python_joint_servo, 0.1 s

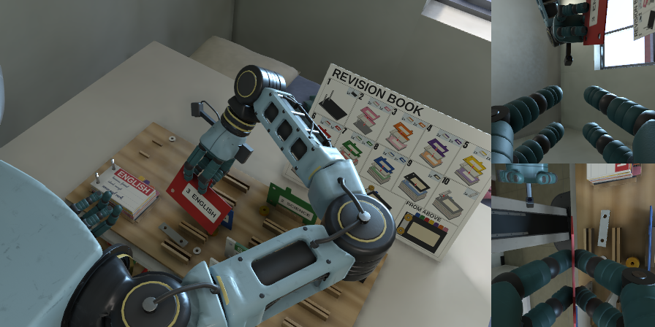R joints 91 41 -89 97 123 -93 67, 388 -101 203, -46 26 -85, 86 -9 -50, 0, tips 19 -6 130, 19 6 131, -19 6 131, -19 -5 131. L joints 33 37 -117 104 -115 -96 107, 288 48 134, 66 -41 63, 68 -4 -73, 17, tips 18 16 131, 19 -17 131, -19 -16 131, -19 17 131. Torso joints 672. Base. Camera -67 -373 897, 60 24 -77, 47 -88 9
right.servo_j([1.587, 0.717, -1.560, 1.701, 2.140, -1.628, 1.169])
right.gripper.move(0.000)
right.move_thumb(0.019, -0.006, 0.130)
right.move_index(0.019, 0.006, 0.131)
right.move_middle(-0.019, 0.006, 0.131)
right.move_ring(-0.019, -0.005, 0.131)
left.servo_j([0.570, 0.645, -2.035, 1.806, -2.010, -1.675, 1.860])
left.gripper.move(0.017)
left.move_thumb(0.018, 0.016, 0.131)
left.move_index(0.019, -0.017, 0.131)
left.move_middle(-0.019, -0.016, 0.131)
left.move_ring(-0.019, 0.017, 0.131)
torso.move(0.672)
base.move(0.000, 0.000, 0.000)

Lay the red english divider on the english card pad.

right.servo_j([1.544, 0.544, -1.547, 1.579, 2.238, -1.580, 1.232])
right.move_thumb(0.019, 0.015, 0.117)
right.move_index(0.019, -0.028, 0.106)
right.move_middle(-0.019, -0.026, 0.106)
right.move_ring(-0.019, 0.029, 0.105)
left.servo_j([0.572, 0.649, -2.035, 1.816, -2.010, -1.673, 1.856])
left.move_thumb(0.018, 0.017, 0.131)
torso.move(0.671)
